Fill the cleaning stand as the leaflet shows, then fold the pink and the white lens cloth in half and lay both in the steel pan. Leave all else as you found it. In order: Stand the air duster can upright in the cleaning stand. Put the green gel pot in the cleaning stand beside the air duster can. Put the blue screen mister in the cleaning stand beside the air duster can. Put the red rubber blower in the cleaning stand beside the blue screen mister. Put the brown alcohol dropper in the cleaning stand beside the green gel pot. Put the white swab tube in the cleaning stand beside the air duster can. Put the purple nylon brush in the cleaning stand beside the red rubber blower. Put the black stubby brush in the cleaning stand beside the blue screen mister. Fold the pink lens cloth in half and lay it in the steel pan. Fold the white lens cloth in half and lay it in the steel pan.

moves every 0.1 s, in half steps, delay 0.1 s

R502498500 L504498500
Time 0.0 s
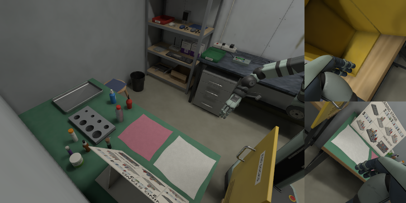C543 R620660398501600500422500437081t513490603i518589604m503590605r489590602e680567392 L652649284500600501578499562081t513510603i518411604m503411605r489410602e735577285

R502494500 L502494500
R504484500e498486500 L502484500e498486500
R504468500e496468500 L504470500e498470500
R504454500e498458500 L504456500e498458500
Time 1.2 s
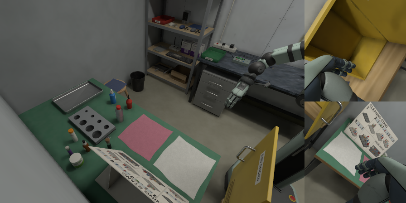C543 R620637398501600500422500437081t513490603i518589604m503590605r489590602e682547392 L652627284501600500578499562081t513510603i518411604m503411605r489410602e735557285

R502462500e494462500 L504460500e496462500
R502470500e490464502 L502470500e494464498
R504482500e490478502 L502486500e494478498
R504494500
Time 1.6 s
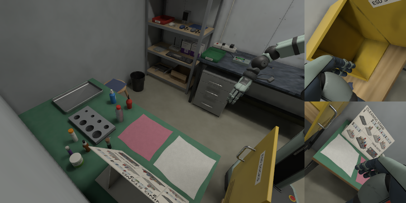C543 R619630398501600500422500437081t513490603i518589604m503590605r489590602e681539392 L652619284500600501578499562081t513510603i518411604m503411605r489410602e735549285

hold
hold
hold
L506484496500506500500
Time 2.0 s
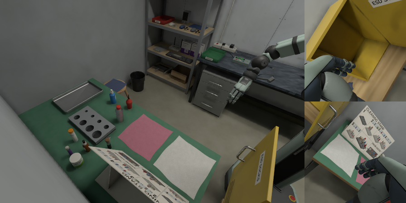C543 R619630398501600500422500437081t513490603i518589604m503590605r489590602e680538392 L652620284501600500578499562081t513510603i518411604m503411605r489410602e735548285

L506470492500512500500
L506452486500520502500
L506438484500528502500
L507428482500532500500
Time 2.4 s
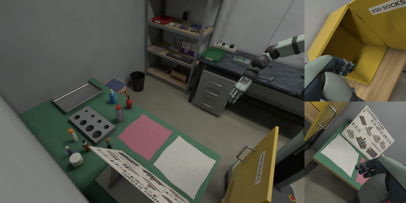C543 R619630398501600500422500437081t513490603i518589604m503590605r489590602e680538392 L652612282500600500585500553081t513510603i518411604m503411605r489410602e739546283

L507424480500534500500
L507424480500534500500
L509424480500534500500
L509428482500534500500
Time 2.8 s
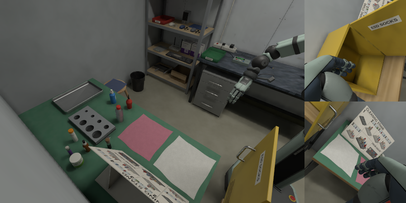C543 R620630398501600500422500437081t513490603i518589604m503590605r489590602e680538392 L653596278500600500596500529081t513510603i518411604m503411605r489410602e747544279

L507432482500532502500
L506448486500524500500
L506466492500514500500
L504482496500508500500
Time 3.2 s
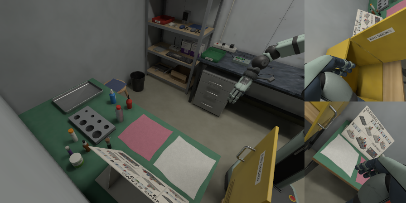C543 R620630398501600500422500437081t513490603i518589604m503590605r489590602e680538392 L654583275500600500600500509081t513510603i518411604m503411605r489410602e750543279

hold
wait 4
L506498500
hold
hold
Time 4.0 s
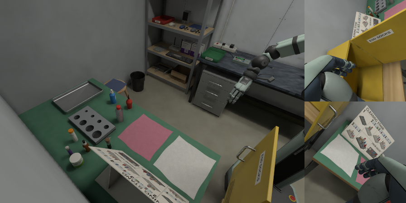C543 R620630398501600500422500437081t513490603i518589604m503590605r489590602e680538392 L654582274500600500600500506081t513510603i518411604m503411605r489410602e750543279

hold
L504500500
Li501500500r500507501
Lm501500500r500532497
L504498500i502500500m502500500r501553476
Lr502545460
Lr501522459
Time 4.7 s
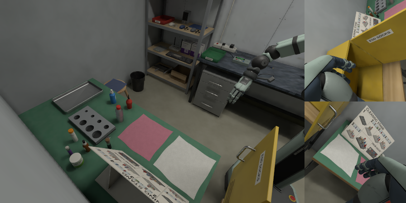C543 R620630398501600500422500437081t513490603i518589604m503590605r489590602e680538392 L654582275500600500600500506081t513510603i519411604m504411605r490445597e750543279

hold
Lr501499492
Lr500499497
hold
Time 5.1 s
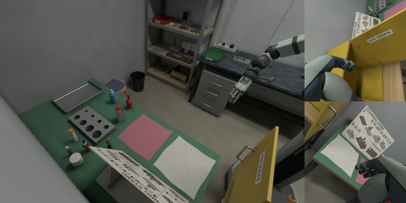C543 R620630398501600500422500437081t513490603i518589604m503590605r489590602e680538392 L654582275500600500600500506081t513511603i520411604m505411605r491466556e750543279

Ri501500500r500493501 Lr500500499
Rm501500500r500468497
Ri502500500m502500500r501447475
Rr502456458
Rr501479463
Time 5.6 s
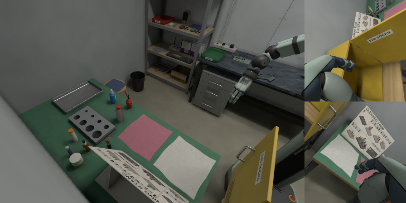C543 R620630398501600500422500437081t513490603i519589604m505590605r491544588e680538392 L654582275500600500600500506081t513511603i520411604m505411605r492466556e750543279

Rr501496480
hold
Rr500500495
B501499500
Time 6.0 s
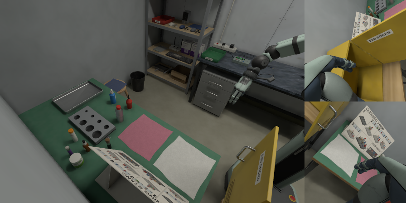C543 R620630398501600500422500437081t513489603i520589604m505590605r492533559e680538392 L654582275500600500600500506081t513511603i520411604m505411605r492466556e750543279

B502494499
B504488498
B507482497
B510476495
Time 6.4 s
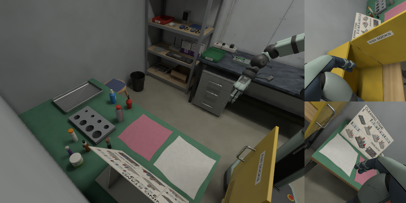C543 R617629400500600500422500437081t513489603i520589604m505590605r491534556e678538394 L652582276500600500600500506081t513511603i520411604m505411605r492466555e747543280

B512469494
B514464493
B516459493
B517455492
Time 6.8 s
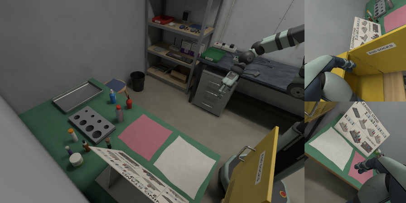C543 R604630410501600500421500439081t513489603i520589604m505590605r491534556e667538402 L636582286500600500600500504081t513511603i520411604m505411605r492466555e734543287

B518451491
B520447490
B522443490
B523441489
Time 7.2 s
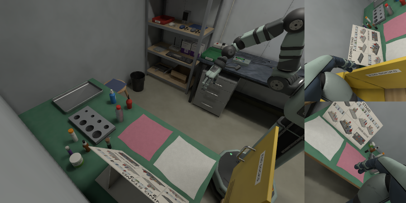C543 R586630427500600500419500441081t513489603i520589604m505590605r491534556e648538416 L614582301500600500600500501081t513511603i520411604m505411605r492466555e713543299

B523439488
B523438488
B524437489
B524437489
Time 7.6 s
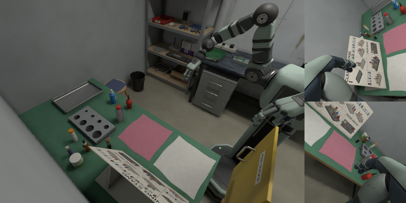C543 R563630448501600500417500444081t513489603i520589604m505590605r491534556e626538434 L587582321500600500600500498081t513511603i520411604m505411605r492466555e686543315

B524438489
B523439488
B523441489
R504498498 B522443490
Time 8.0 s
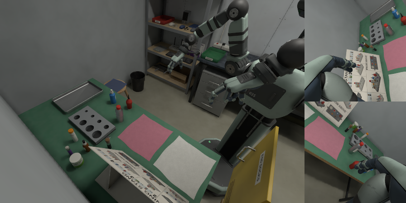C543 R541630469501600499415500447081t513489603i520589604m505590605r491534556e603538453 L560582342500600500600500494081t513511603i520411604m505411605r492466555e659543332

B520446490
B519450490
B518454491
B516459493
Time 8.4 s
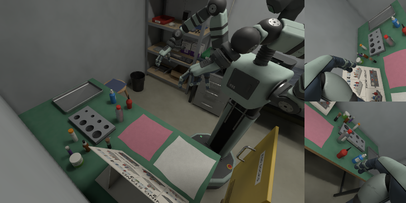C543 R523630488501600499414500449081t513489603i520589604m505590605r491534556e584538471 L539582361500600500600500491081t513511603i520411604m505411605r492466555e637543348

B514464494
B512469494
B510475495
B507481497
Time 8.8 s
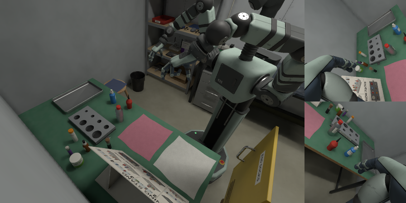C543 R511630500501600499413500451081t513489603i520589604m505590605r491534556e572538483 L525582373500600500599500489081t513511603i520411604m505411605r492466556e621543359

B505487498
B503493499
B502497499
B506495498
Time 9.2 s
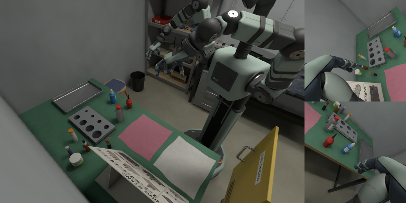C543 R508630505501600499413500451081t513489603i520589604m505590605r491534556e567538488 L520582377500600500599500489081t513511603i520411604m505411605r492466555e616543364

B512488497
B519481496
B526475495
B532471493
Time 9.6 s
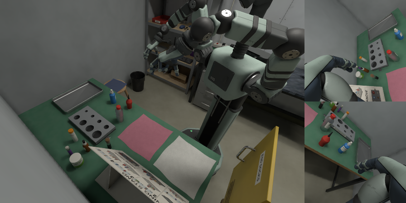C543 R499630508500600500412500453081t513489603i520589604m505590605r491534556e556538491 L510581380500600500599500488081t513511603i520411604m505411605r492466555e604543367

B536466492
B540462492
B544458491
B547456490
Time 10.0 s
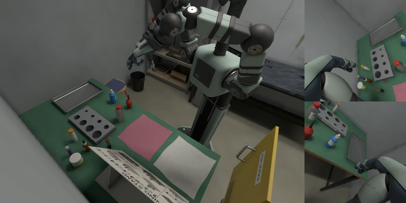C543 R480630516501600500411500454081t513489603i520589604m505590605r491534556e541538497 L488582388500600500599500486081t513511603i520411604m505411605r492466555e586543372

B549454489
B550452489
B551452489
B550453489
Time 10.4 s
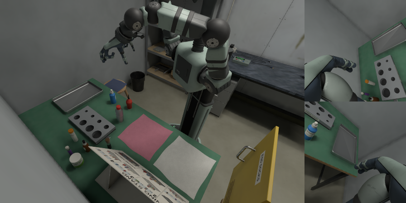C543 R453630529501600500410500457081t513489603i520589604m505590605r491534556e514538508 L457582401500600500598500482081t513511603i520411604m505411605r492466555e555543381

B548455490
B545457491
B542460491
B538464491
